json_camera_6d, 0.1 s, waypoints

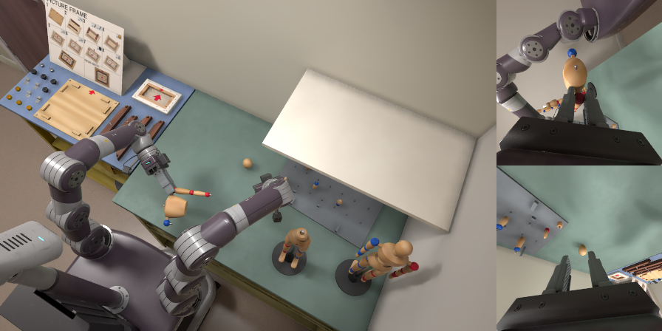R 55 68 1197, -15 -5 99, -93 36 -12, 34. L -252 79 1153, 55 84 -1, 8 -4 100, 20. Base. Camera 1284, 0 -44 -90
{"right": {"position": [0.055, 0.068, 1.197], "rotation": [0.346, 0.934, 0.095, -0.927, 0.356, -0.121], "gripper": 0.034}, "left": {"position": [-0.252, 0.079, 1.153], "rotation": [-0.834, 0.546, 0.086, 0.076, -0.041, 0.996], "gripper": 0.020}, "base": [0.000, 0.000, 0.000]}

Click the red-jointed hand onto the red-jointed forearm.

{"right": {"position": [0.079, 0.065, 1.216], "rotation": [0.190, 0.979, 0.075, -0.980, 0.194, -0.050], "gripper": 0.034}, "left": {"position": [-0.253, 0.079, 1.153], "rotation": [-0.832, 0.546, 0.093, 0.085, -0.041, 0.996], "gripper": 0.000}, "base": [0.000, 0.000, 0.000]}
